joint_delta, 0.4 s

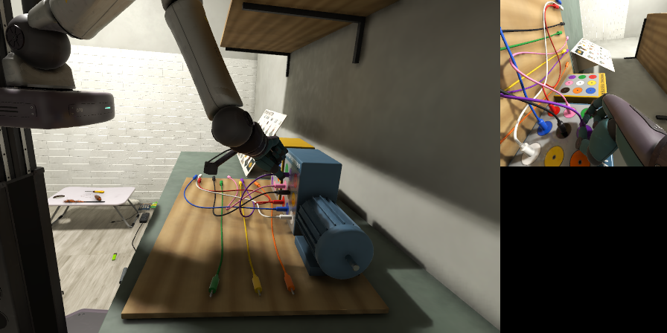R joints 14 63 -6 87 -86 -63 -21, 647 -4 960, 72 18 -67, -11 98 14, 1, tips 17 35 107, 18 57 109, 6 45 62, -10 43 56, -22 41 51. Torso joints 827. Base. Camera 557 -652 1154, 0 97 -26, 100 1 6

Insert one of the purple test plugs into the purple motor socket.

R495514500466496505523499t504526482i506475479m500500501r500500500l500500500 B500500500
